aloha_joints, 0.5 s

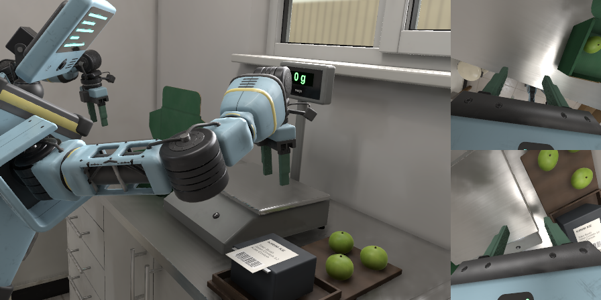R joints 148 70 -96 91 -85 107 -138, 491 -486 177, 11 -6 -99, -37 -93 2, 69. L joints 153 60 -99 116 -74 96 -125, 454 293 170, 17 0 -99, 0 -100 0, 69. Torso joints 380. Base. Camera -229 -1063 464, 67 70 -25, 73 -68 5
[2.666, 1.053, -1.726, 2.017, -1.294, 1.671, -2.175, 0.63, 2.582, 1.226, -1.670, 1.594, -1.491, 1.860, -2.406, 0.63, 0.380, 0.000, 0.000, 0.000]

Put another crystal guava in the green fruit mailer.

[2.666, 1.053, -1.726, 2.016, -1.294, 1.671, -2.175, 0.63, 2.567, 1.270, -1.667, 1.266, -1.629, 1.867, -2.715, 0.63, 0.380, 0.000, 0.000, 0.000]
